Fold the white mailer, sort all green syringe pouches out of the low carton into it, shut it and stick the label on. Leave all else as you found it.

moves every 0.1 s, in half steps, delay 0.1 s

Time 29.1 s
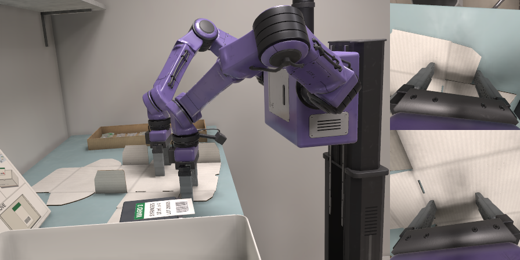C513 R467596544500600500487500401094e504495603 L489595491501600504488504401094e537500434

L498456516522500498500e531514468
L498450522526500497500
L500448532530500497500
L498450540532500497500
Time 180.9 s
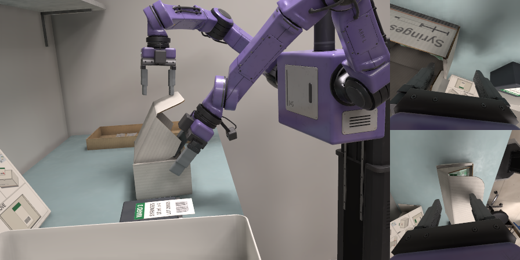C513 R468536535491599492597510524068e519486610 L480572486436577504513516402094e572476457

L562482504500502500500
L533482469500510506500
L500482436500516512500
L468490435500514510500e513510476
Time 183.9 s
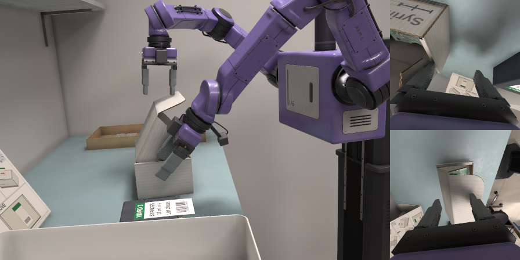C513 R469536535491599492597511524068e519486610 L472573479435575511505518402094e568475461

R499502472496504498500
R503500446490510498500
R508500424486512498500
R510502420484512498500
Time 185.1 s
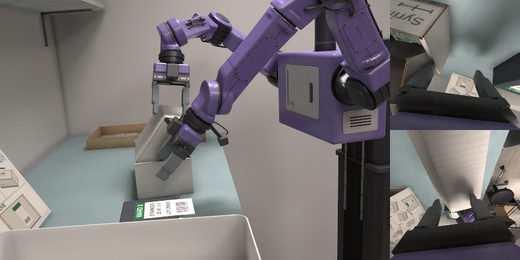C513 R478547506490594466598516515068e516490602 L472573479435575511505519402094e568475461

R486542500495500524500
R482540500497500526500
R482538500497500526500
R486538500497500524500
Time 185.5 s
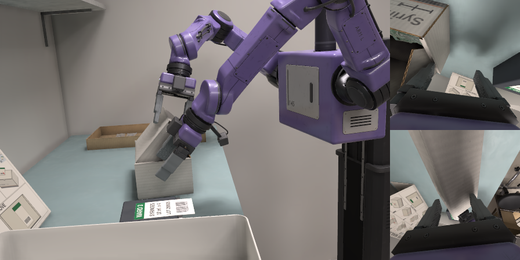C513 R477554506477590463594530514068e518488603 L472573479435575511505519402094e568475461

R492540502497500522500
R496542502497502520500e512488490
R500546502e508494486
R504548502500500504500
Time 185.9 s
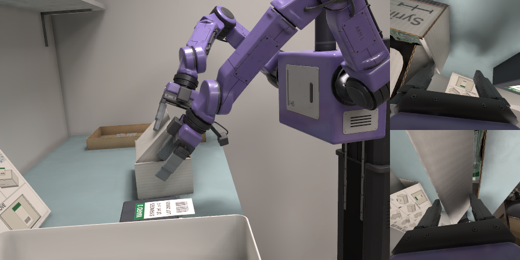C513 R477560506465585461589543513068e520485602 L472573479435575511506519402094e568475461

R518544504504500486500
R532534507505500472519
R534526507507500464500
R528520505505500462521
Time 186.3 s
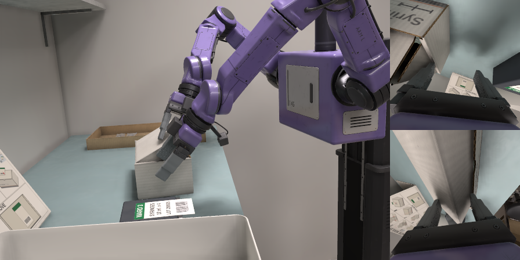C513 R480567506468587462591540514073e519486601 L472573479435575511505519402094e569476460

R518518504507500462500
R514520502507500460500
R508520502505500464500
R504520500505500468500
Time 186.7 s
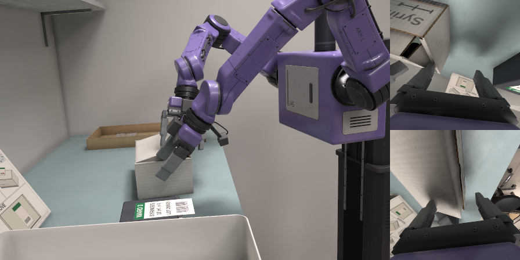C513 R484569507487593466597518514094e514493602 L472573479435575511505519402094e569476460

R500520500503500478500
R498518500502500486500
hold
R498506500500500496500
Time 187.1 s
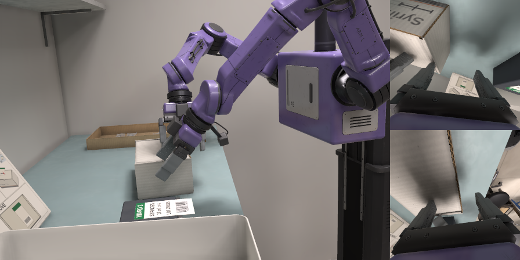C513 R485572507501595467599504515094e511498601 L472573479435575511505519402094e569476460

hold
hold
hold
R491470524 L504482490
R487436554e507480554 L508448482
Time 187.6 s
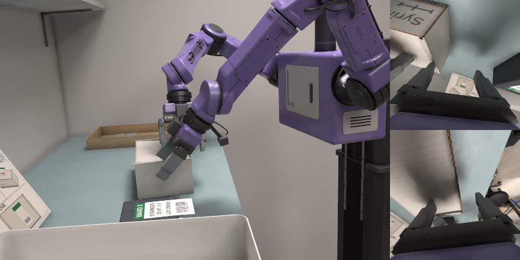C513 R485572507502594467599503514094e511499602 L472573479435575511505519402094e569476460

R476418585e512474584 L515412478
R477428607e514482596 L524398485
R473446623e517490602 L530396491
R469460629e521498603 L528404495
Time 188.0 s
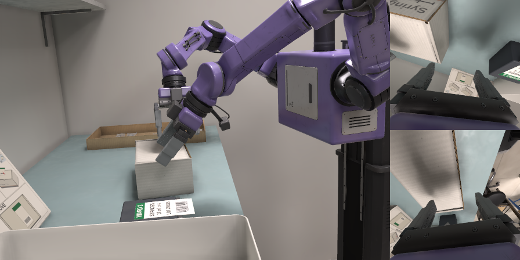C513 R482561520502594467599502514094e513495614 L474561475436576509505516401094e579479446

R463470629e523506599 L516436496
R463472629e528512595 L508470496
R465472629e530516589
R467470631e532518585
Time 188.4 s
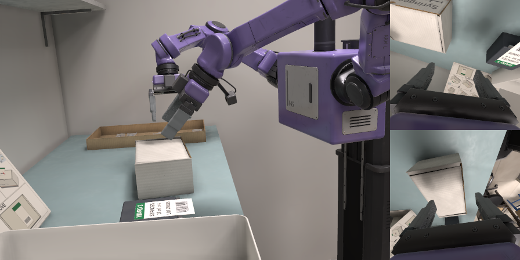C513 R476555542503594467599502514094e517496632 L478548475436577509505516401094e588479442

R467470631
R469472623
R478482585 L500502500
hold
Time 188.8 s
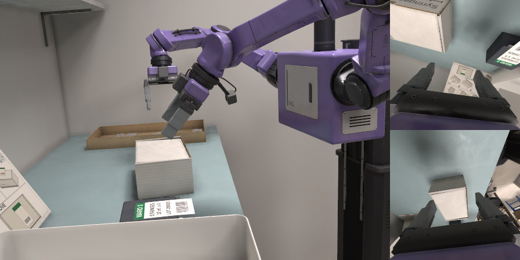C513 R470550565503594467599502514094e523499647 L478547475436577509505516401094e588479442

hold
hold
hold
hold
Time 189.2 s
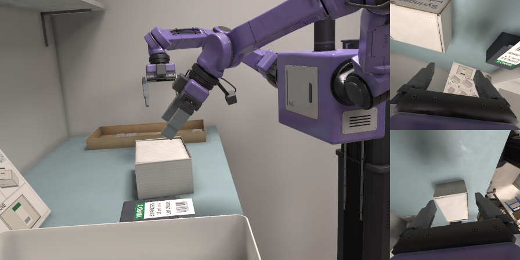C513 R469549570503594467599502515094e525500649 L478548474436577509505516401094e588479442

hold
R500500502 L500500502
R500498502 L500500502
hold
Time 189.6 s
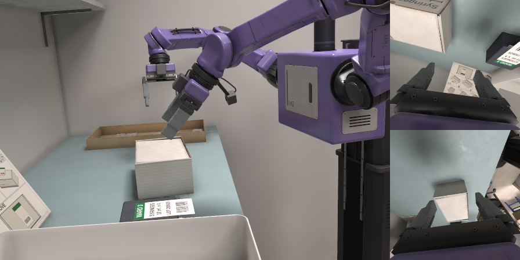C513 R469549570503594467599502514094e525499649 L478548475436577509505516401094e588479442

hold
hold
hold
B499500501
B494500511
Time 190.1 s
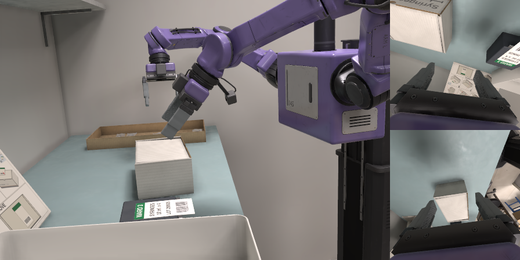C513 R469548571503594467599502514094e525499650 L478548475436577509505516401094e588479443

L500498500 B487500527
R504498498 L504498498 B480499540
R506496496 B480499539
L506498497 B487500525
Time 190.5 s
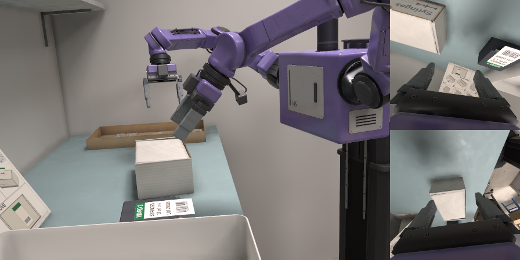C513 R471549563505594468598502521094e523499645 L487548468436577505511515402094e599479443

hold
R489506505 L487504504500500498500
hold
hold
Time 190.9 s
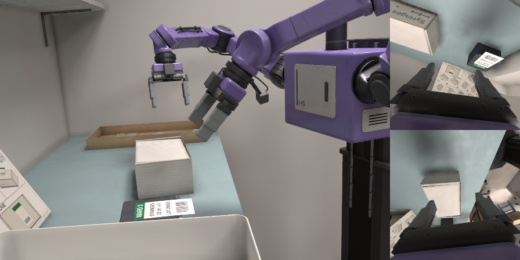C513 R475548558506595468597502525094e522499642 L495547464436577502516516402094e607479443

hold
hold
hold
R496504501
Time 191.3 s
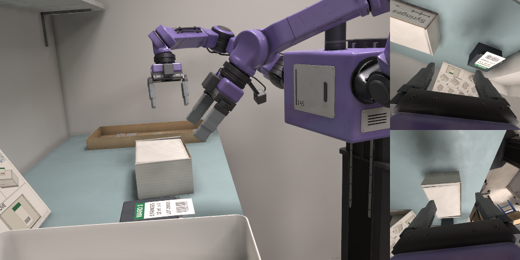C513 R475548558506595468597502525094e522499642 L495547464436577502515516402094e607479443

R498502502
hold
hold
R498500498500502500460 L503502496498502500500
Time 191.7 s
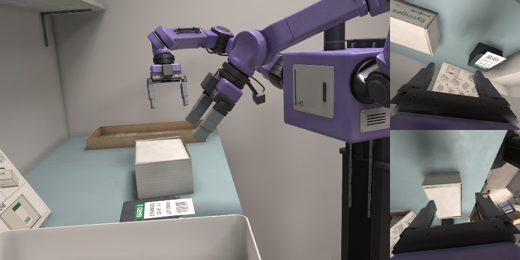C513 R475549558506595468597502525094e522499642 L494548464436577502515516402094e607479443

R487506492504512499460 L506514483492506501500
R474512486508522499460 L512526467484512502500
R470516482512532500460 L513528459475520505500
R472514482514536500479 L513524463469524504500
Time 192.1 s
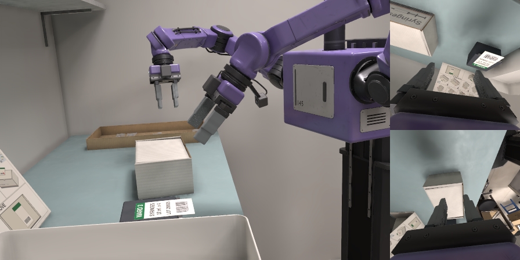C513 R473550557505595470598501519034e522498640 L495549461436576501512511401094e608479442

R474512484516538498500 L510520469465526505500
R473510488516538498500 L510518473463526505500e509506493
R473512490514540498500 L508518473463528505500e509508491
R475512489514540500500 L508518471465528505500e511508489
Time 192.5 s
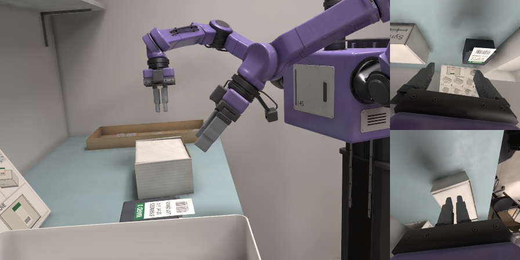C513 R468552554500598479600499496013e520494632 L497554455433574496496491400094e610481441

R476512487514538500500 L510518471465526505500e511506493
R478510487516538500500 L510518471465526505500
R477512489514538498500 L510518473465526505500
R475512489514538498500 L508518473465526505500
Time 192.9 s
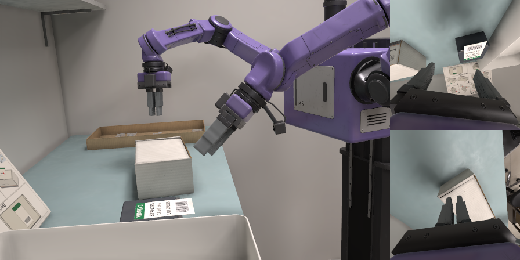C513 R463554552497599488596500472013e519491622 L499557450429570492480469407094e612482439

R470514484514536500500 L510520471465526505500
R468514482512530500500 L510522469465526503500
R478510485508520499500 L511524465465526503500
L509524465465526505500
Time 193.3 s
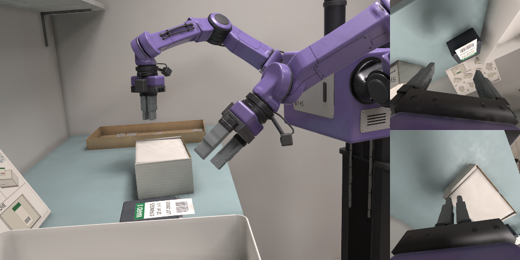C513 R458557549496600498587502451013e518490611 L500561445425566489467449421094e614486436

L508522469465528505500
R500500500500500502500 L508522473463526505460
R500500500 L503520474463526505460
L501520476465526505460
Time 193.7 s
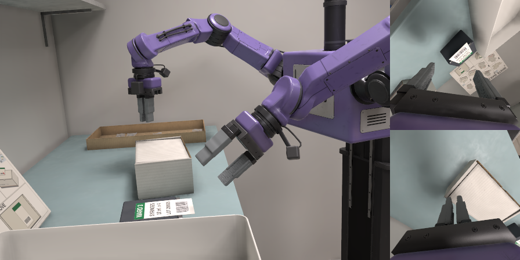C513 R457557549496600500585503447013e517491608 L502565439421561488457432441092e618492431

L499518478465526505475
L498514482465526505500
L496514485465526505500e513544478
L492514487465526505500e513552476
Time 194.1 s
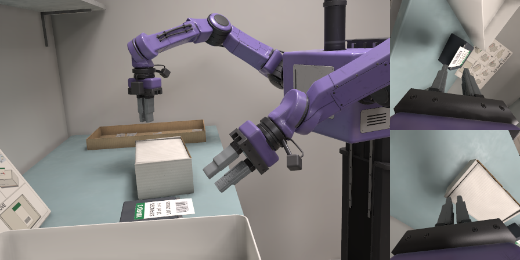C513 R457557548496600500585504447013e517491608 L502568435418555488451420465036e620499427

L483518488469524504500e505560474
L475522489473522504500e495552479
L479516493484514502500e490534487
Re496506503 Le495516495
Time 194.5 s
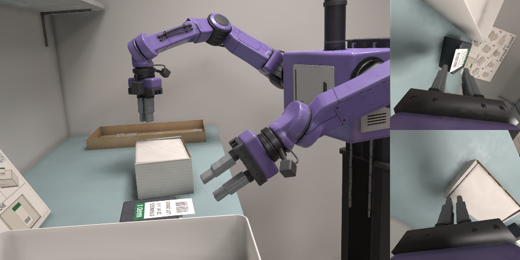C513 R457557548496600500585504448013e517491608 L499571432414551491450414490036e621508423

hold
hold
hold
L476514497500500500500
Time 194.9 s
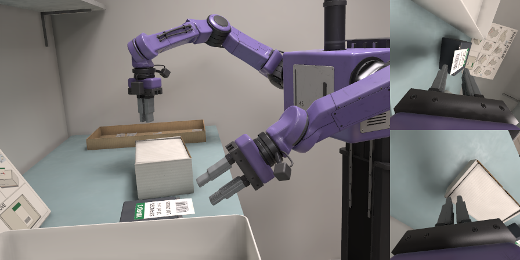C513 R457557549496600500585503448013e517491609 L498572432414550491450414494036e620510422

L454526494
L444534495500502500500e442524494
L452528498e454526496
L472516498
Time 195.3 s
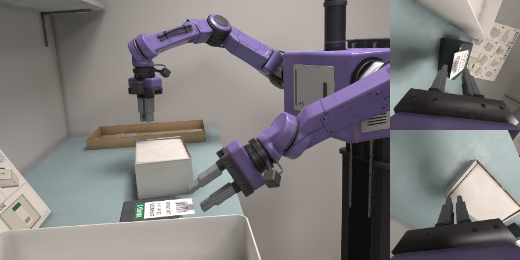C513 R457557548496600500585504448013e517491609 L491576431414550492450414494036e613512422

hold
hold
hold
L500500500500500500464
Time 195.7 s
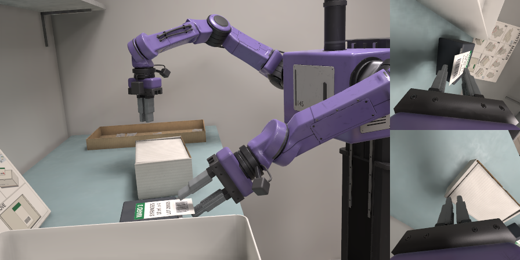C513 R457557548496600500585504448013e517491609 L488578431414550492450413495036e610514421

hold
hold
hold
hold
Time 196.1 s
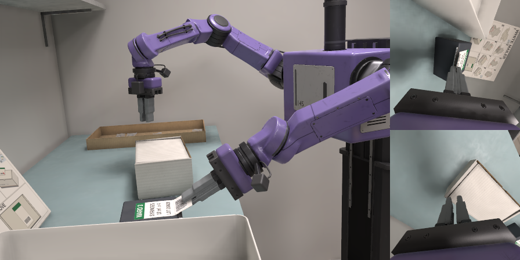C513 R457557549496600500585504448013e517491609 L487575431413548492452412495000e610514421

hold
L504516501501500494500
L508500501
L512480502
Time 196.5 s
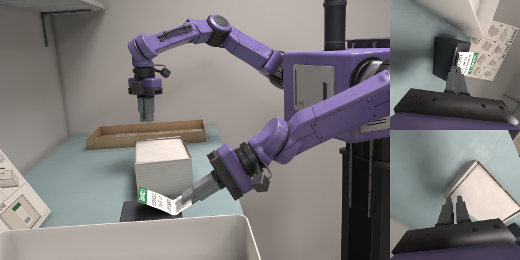C513 R457557549496600500585503447013e517491609 L487575431412547492453412495000e611515421

L522446503
L530412504
L540396505
L544400506
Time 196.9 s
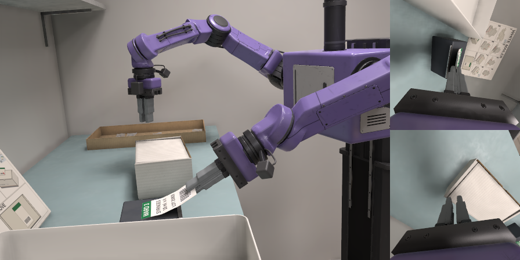C513 R457557548496600500585503448013e517492609 L491568431413549492451413495000e615508423

L532430502
hold
hold
hold
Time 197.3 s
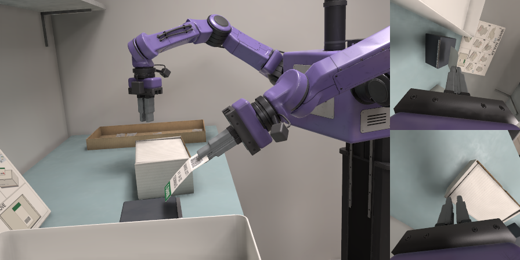C513 R457557549496600500585503448013e517491609 L497554432414550492451413495000e622495429

L500500500
hold
L499496508
L490492543
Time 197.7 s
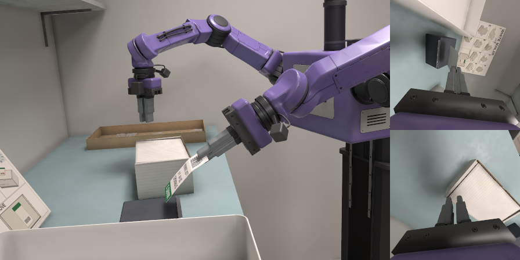C513 R457557548496600500585503448013e517491609 L497554432414550492450413495000e622495429

L481488584
L475484614500498502500
L471480623499498504500
L471478623499498506500
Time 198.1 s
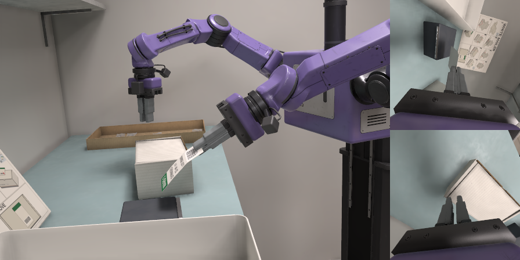C513 R457557548496600500585504448013e517491609 L494552444414550492450413495000e617495429

L472478621
L472480621499500504500
L471480623499500504500
L471482623501498506500
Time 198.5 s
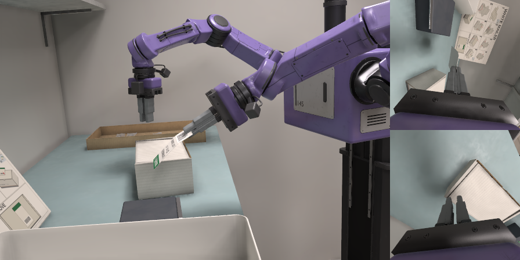C513 R457557548496600500585504448013e517491609 L489549466413548490453412495000e605490434

L473482624501498506500
L473486624
L473488624499500504500
L471494623499500504500
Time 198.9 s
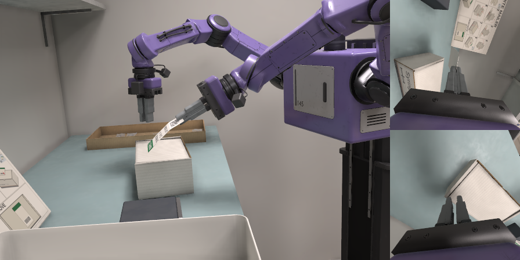C513 R457557548496600500585504448013e517491609 L484545488411545489456411494000e590483446

L471496623499498506500
L471500623
L474508622499498504500e435502596
L477526610499500504500
